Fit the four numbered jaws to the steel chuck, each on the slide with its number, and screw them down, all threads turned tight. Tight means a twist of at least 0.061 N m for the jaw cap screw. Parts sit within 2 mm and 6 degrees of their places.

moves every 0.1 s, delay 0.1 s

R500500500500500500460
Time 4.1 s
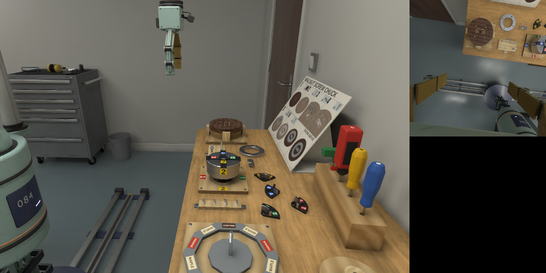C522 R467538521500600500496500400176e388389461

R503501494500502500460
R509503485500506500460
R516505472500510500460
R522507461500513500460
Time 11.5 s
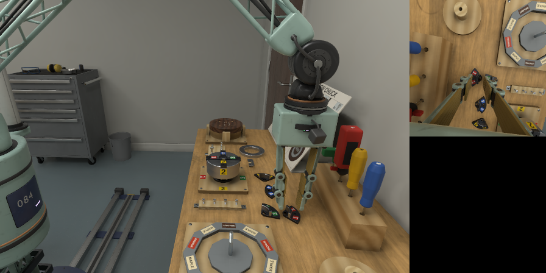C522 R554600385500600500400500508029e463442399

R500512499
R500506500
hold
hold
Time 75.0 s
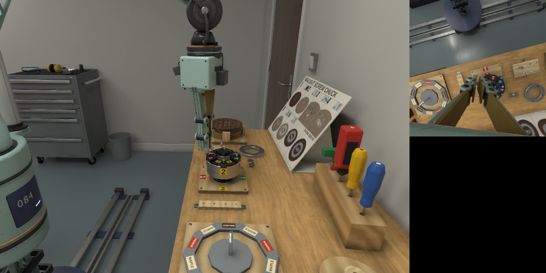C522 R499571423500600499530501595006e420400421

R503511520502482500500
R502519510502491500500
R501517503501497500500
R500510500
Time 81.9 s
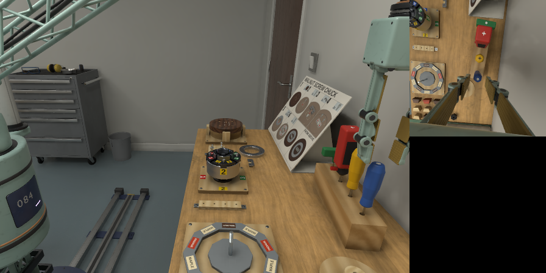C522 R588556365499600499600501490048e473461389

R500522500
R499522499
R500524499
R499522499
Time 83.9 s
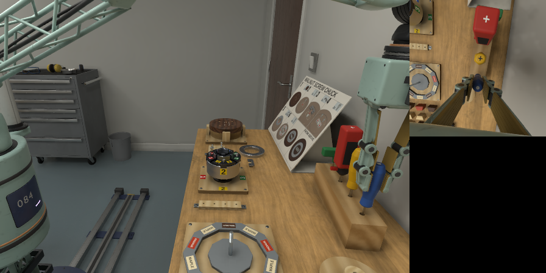C522 R588571365497600499599503490025e477468389

hold
R500495500
R500486500
R500473500
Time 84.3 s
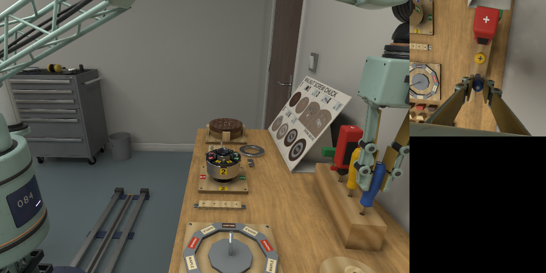C522 R588569365497600499599503490025e476467389

R500467500
R500465500
R500468500
R500473500
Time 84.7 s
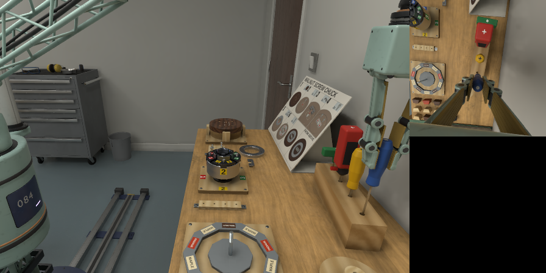C522 R588554365498600499600502490025e474463389

R500481500
R500491500
hold
hold
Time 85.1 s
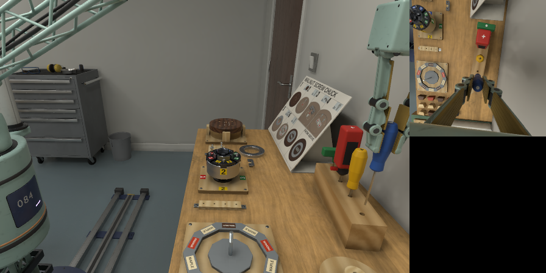C522 R588549365497600499599502490025e475464389

hold
hold
R492499508500497500500
R483498517500493500500
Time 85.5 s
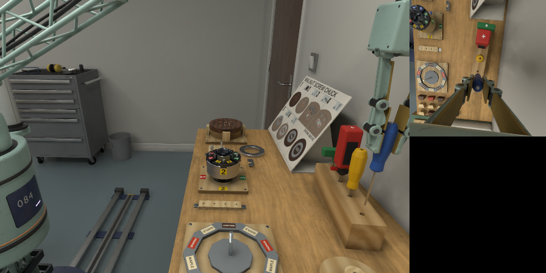C522 R587550366497600500600503492025e474462390

R473495526499489499500
R467495532499486499500
R462495536500485500500
R461494538501484501500
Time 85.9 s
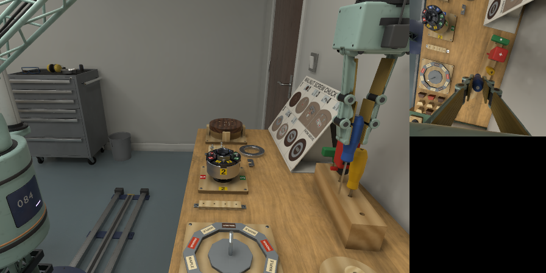C522 R574548380500600498599501512025e460438399

R460495538501484502500
R460495538501484502500
R461495538501484502500
R462496538502484502500
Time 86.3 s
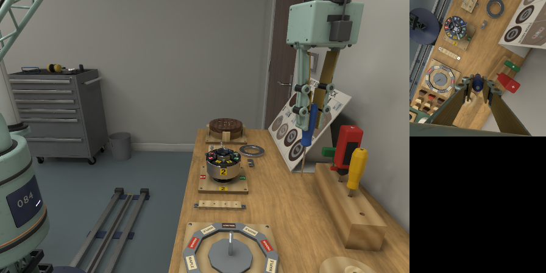C522 R559547394501600497594500533025e449424406

R462496538502484502500
R461496538502483502500
R461495538501483502500
R461495538501484502500
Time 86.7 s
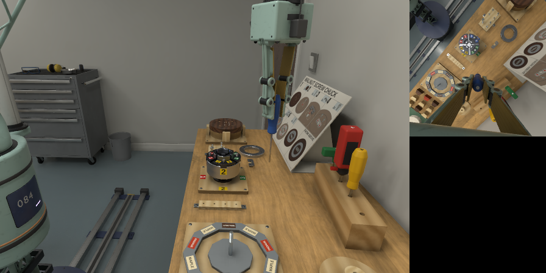C522 R540545413502600498581500558025e432408416

R461496538501484502500
R462496538502484502500
R463496538502484502500
R465496535501485502500
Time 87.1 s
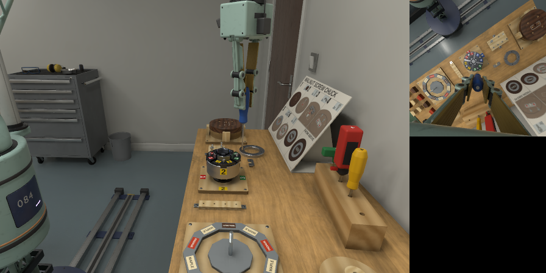C522 R525543427502600499567500574025e422401422

R473499527501489502500
R482502518501493503500
R492507509502496503500
R498511503
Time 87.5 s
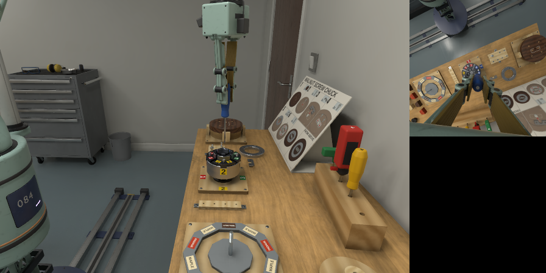C522 R514544438501600499555500584025e414396427

R501509500
hold
hold
hold
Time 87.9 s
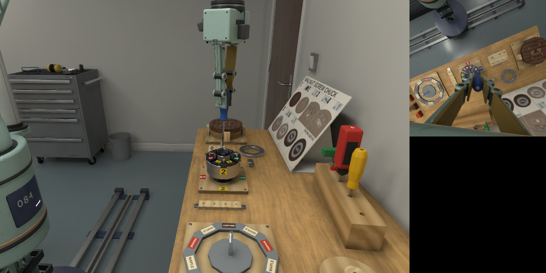C522 R514546438500600500555500584025e416397427

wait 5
R500501500
R500502500
R500503500
R500503500
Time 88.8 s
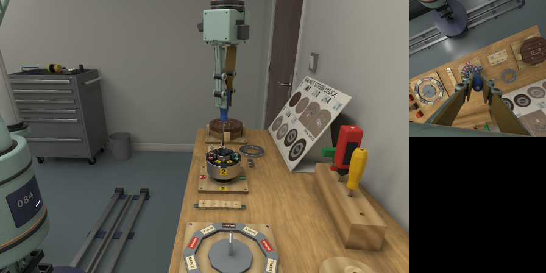C522 R514547438500600500555500584025e416397427

R500503500
R500503500
R500503500
hold
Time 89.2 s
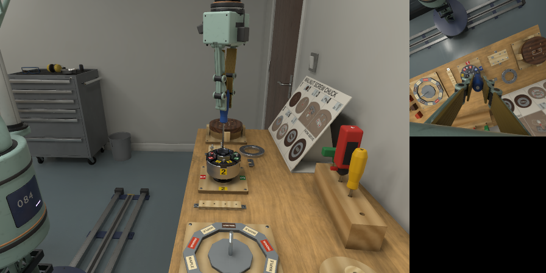C522 R514548438500600500555500584025e417398427

R500503500
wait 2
R500501500
R500498500
hold
R501498500
R501501500
R500502500
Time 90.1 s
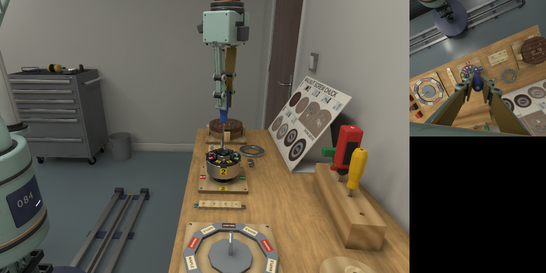C522 R514548438500600500555500584025e417398427

R500503500
R500502500
R500502500
hold
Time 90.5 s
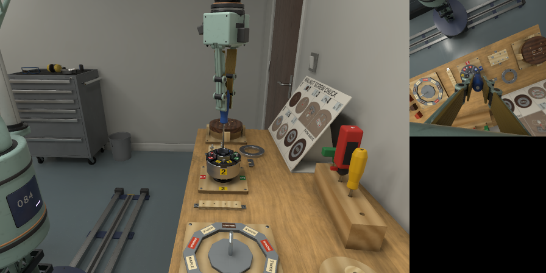C522 R514549438500600500555500584025e417398427

hold
R500500500500516500500
R500501500500533500500
R500501500500540500500
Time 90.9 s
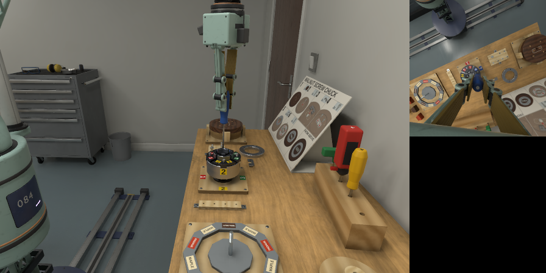C522 R514549438500600500568500573025e417398427

R500501500500540500500
R500501500500539500500
R500501500500539500500
R500501500500539500500
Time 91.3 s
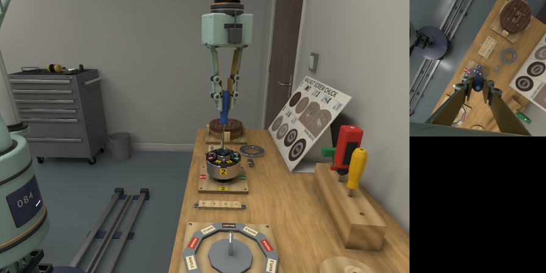C522 R514549438500600500598500522025e417398427

R500501500500540500500
R500501500500540500500
R500501500500539500500
R500501500500539500500
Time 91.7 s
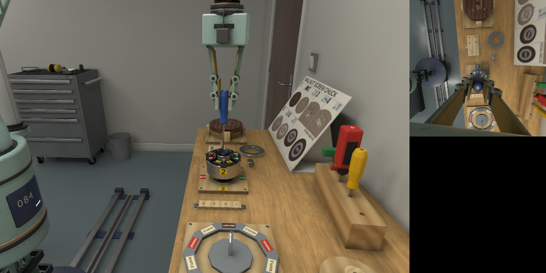C522 R514549438500600500595500469025e417398427

R500501500500539500500
R500501500500540500500
R500501500500540500500
R500501500500539500500
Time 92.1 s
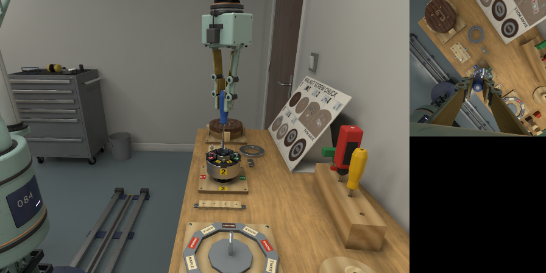C522 R514549438500600500555500416025e417398427

R500501500500539500500
R500501500500540500500
R500501500500540500500
R500501500500539500500
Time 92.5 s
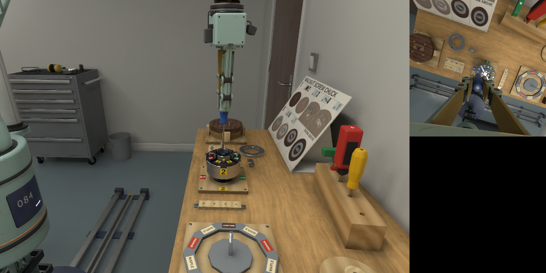C522 R514549438500600500498500400025e417398427

R500501500500539500500
R500501500500540500500
R500501500500540500500
R500501500500539500500
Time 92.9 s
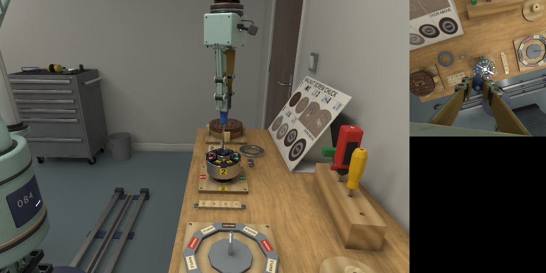C522 R514549438500600500441500419025e417398427

R500501500500539500500
R500501500500540500500
R500501500500540500500
R500501500500539500500
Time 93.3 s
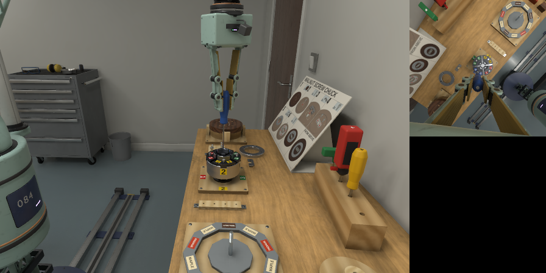C522 R514549438500600500409500459025e417398427

R500501500500539500500
R500501500500540500500
R501501500500540500500
R501501500500539500500
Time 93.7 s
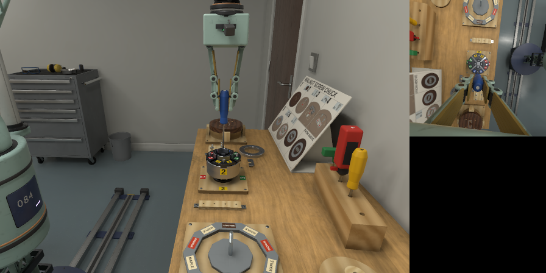C522 R514549438500600500402500519025e417398427

R500501500500539500500
R500501500500540500500
R500501500500539500500
R500501500500534500500
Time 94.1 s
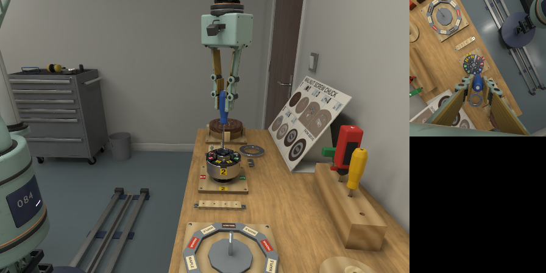C522 R514549438500600500435500576025e417398427

R500501500500529500500
R500501500500521500500
R501501500500513500500
R500501500500506500500
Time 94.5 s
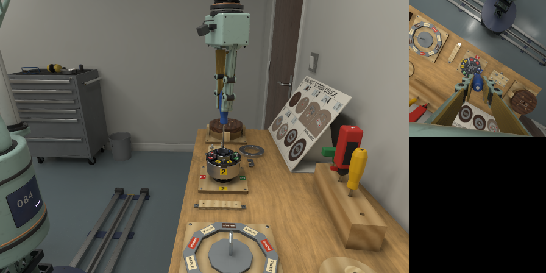C522 R514549438500600500469500595025e417398427

hold
R500501500500500500500
hold
R500500500500497500500
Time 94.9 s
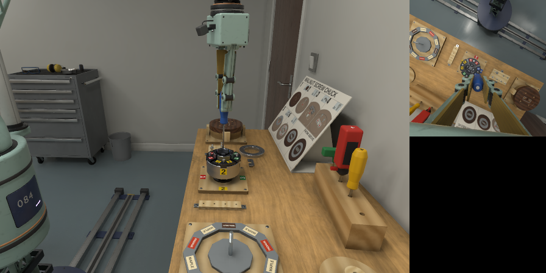C522 R514549438500600500472500596025e417398427

R500497500500483500500
R500494500500467500500
R500494500500460500500
R500498500500460500500
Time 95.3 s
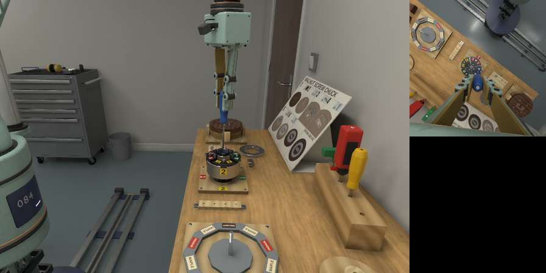C522 R514547438500600500442500582025e416397427

R500500500500460500500
R500500500500460500500
R500500500500460500500
R500500500500460500500
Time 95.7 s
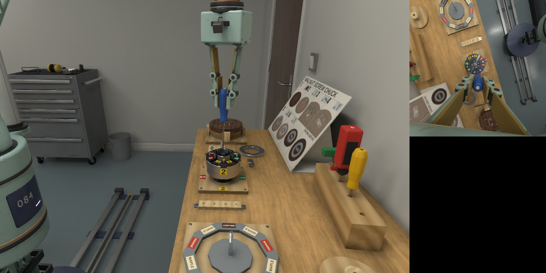C522 R514547438500600500409500541025e416397427

R500500500500460500500
R500499500500460500500
R500500500500460500500
R500500500500460500500
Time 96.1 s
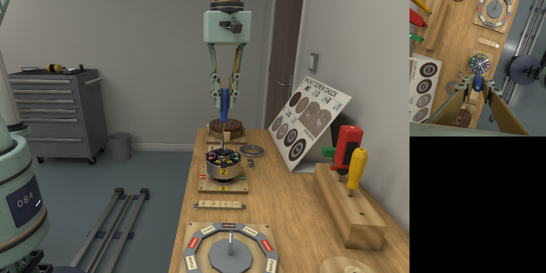C522 R514547438500600500404500474025e416397427

R500500500500459500500
R500499500500459500500
R500499500500460500500
R500500499500460500500
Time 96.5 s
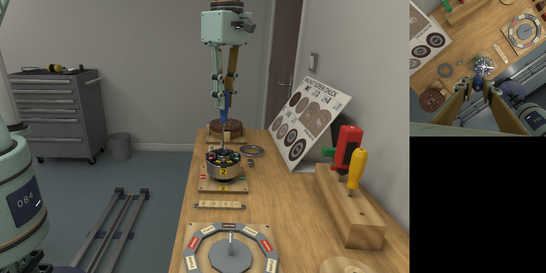C522 R514547438500600500431500428025e416397427

R500500500500460500500
R500500500500460500500
R500500500500460500500
R500500500500459500500
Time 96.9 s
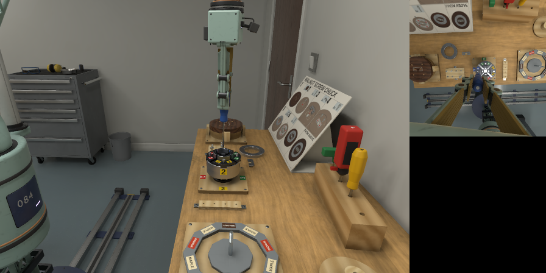C522 R514547438500600500493500400025e416397427

R500500500500459500500
R501500500500460500500
R501500500500460500500
R500500500500460500500
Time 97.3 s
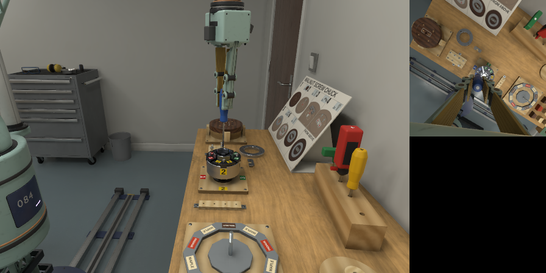C522 R514547438500600500552500415025e417398427

R499500500500460499500
R500500500500460499500
R500499500500459500500
R500499500500459500500
